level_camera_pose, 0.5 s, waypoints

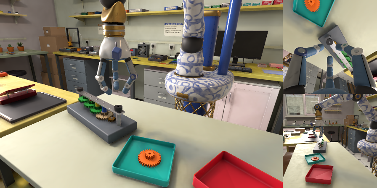R -73 162 473, 1 100 1, -95 0 32, 37, tips 0 -27 146, 23 13 146, -23 14 147. Camera 327, 0 36 93, 100 -1 0
R482540368501600501405500532037t500500500i500500500m500500500

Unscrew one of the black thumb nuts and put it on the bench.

R482555368500600501419499559037t500500501m499500500
